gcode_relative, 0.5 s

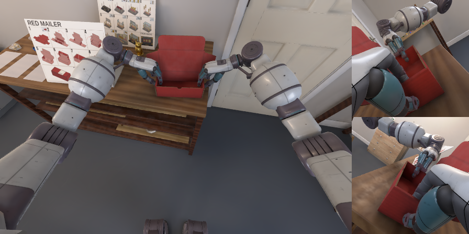R 762 -124 823, 1 37 -93, 1 93 37, 0, tips 22 44 152, 24 73 155, 9 56 79. L 770 117 824, -1 -37 -93, 6 93 -37, 0, tips 24 -44 152, 25 -72 154, 9 -56 78. Base. Camera 216 2 1344, 54 2 -84, 3 -100 0

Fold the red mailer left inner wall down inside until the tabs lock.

T1 G91 G1 X0.0 Y0.0 Z0.0 A0.0 B0.0 C0.0 S15.8
T1 M100 (thumb) -0.6 -15.3 1.3
T1 M100 (index) -1.7 12.7 0.4
T1 M100 (middle) 0.0 -0.9 5.6
T2 G91 G1 X0.0 Y0.0 Z0.0 A0.0 B0.0 C0.0 S17.2
T2 M100 (thumb) -2.5 17.2 1.1
T2 M100 (index) -2.7 -13.0 0.8
T2 M100 (middle) 0.0 1.3 7.0
